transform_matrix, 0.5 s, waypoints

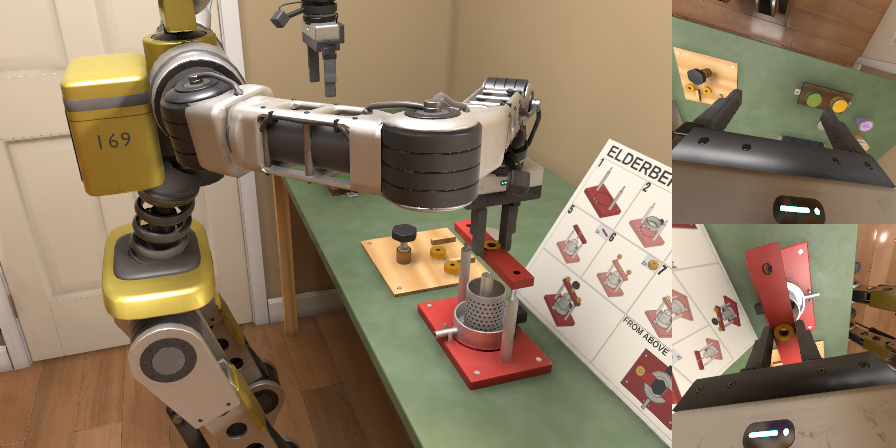R 426 -253 974, 1 0 -100, -100 2 -1, 32. L 315 253 1095, 0 0 -100, 0 100 0, 110. Base. Camera 6 -936 1417, 24 85 -46, 96 -28 -3
right matrix: -0.018 -1.000 0.005 0.426 -1.000 0.018 -0.001 -0.253 0.001 -0.006 -1.000 0.974; gripper: 0.032
left matrix: -1.000 -0.002 0.001 0.315 -0.002 1.000 0.000 0.253 -0.001 0.000 -1.000 1.095; gripper: 0.110
base: 0.000 0.000 0.000

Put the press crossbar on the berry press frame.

right matrix: -0.019 -1.000 0.005 0.425 -1.000 0.019 -0.002 -0.252 0.001 -0.005 -1.000 0.961; gripper: 0.000
left matrix: -1.000 -0.001 0.001 0.315 -0.001 1.000 0.000 0.253 -0.001 0.000 -1.000 1.095
